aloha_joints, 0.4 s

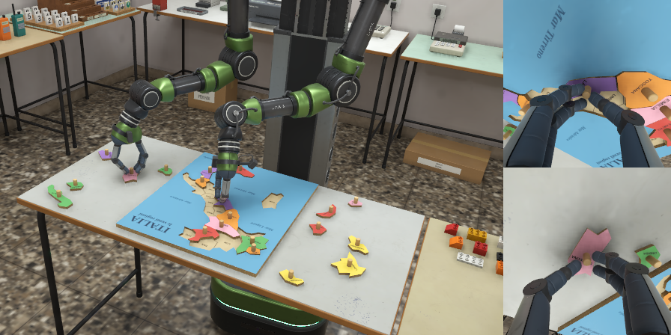R joints 33 -11 99 -2 -51 -165, 400 -411 30, 4 12 -99, -72 69 5, 15, tips 0 -17 145, 12 16 147, -12 15 147. L joints -46 10 78 -32 -75 -100, 436 -96 36, -6 -12 -99, 89 44 -11, 3, tips 0 10 146, 12 -12 147, -12 -7 146. Torso joints 698. Base. Camera 1589 337 828, -83 -25 -49, -33 94 6
[-0.808, 0.176, 1.353, -0.558, -1.310, -1.749, 0.02, 0.000, 0.010, 0.146, 0.012, -0.012, 0.147, -0.012, -0.007, 0.146, 0.575, -0.189, 1.728, -0.038, -0.884, -2.888, 0.12, 0.000, -0.017, 0.145, 0.012, 0.016, 0.147, -0.012, 0.015, 0.147, 0.698, 0.000, 0.000, 0.000]

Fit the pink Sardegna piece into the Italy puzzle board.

[-0.808, 0.176, 1.352, -0.558, -1.310, -1.748, 0.03, 0.000, 0.011, 0.146, 0.012, -0.013, 0.147, -0.012, -0.007, 0.146, 0.573, -0.189, 1.727, -0.040, -0.884, -2.886, 0.04, 0.000, -0.013, 0.145, 0.012, 0.011, 0.147, -0.012, 0.010, 0.147, 0.698, 0.000, 0.000, 0.000]
